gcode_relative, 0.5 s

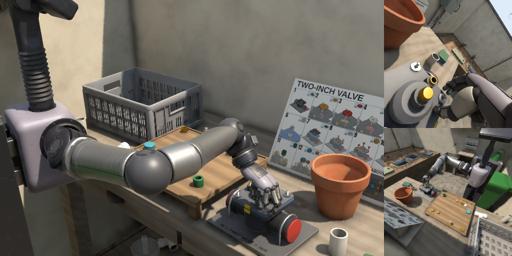R 446 -423 115, 1 -3 -100, 21 -98 3, 33, tips 13 15 104, 20 61 105, 5 61 106, -8 34 54. Base. Camera -179 -1133 768, 47 78 -42, 85 -53 -4

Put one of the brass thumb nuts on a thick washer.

G91 G1 X-0.8 Y-0.5 Z29.9 A0.0 B0.0 C0.0 S31.1
M100 (thumb) 0.0 4.8 -0.1
M100 (ring) 0.0 0.0 0.9
